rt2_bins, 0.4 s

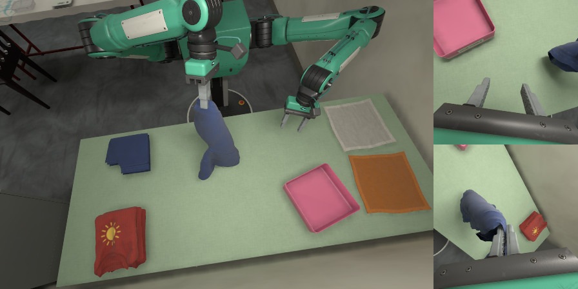R 593 -77 512, 43 -12 -89, 81 -39 44, 4. L 579 242 251, 30 -21 -93, -37 -93 9, 58. Base. Camera 916 -61 947, -41 0 -91, 14 99 -6

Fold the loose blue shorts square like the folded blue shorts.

0 129 122 132 136 139 92 239 114 103 133 113 100 113 120 128 128 128
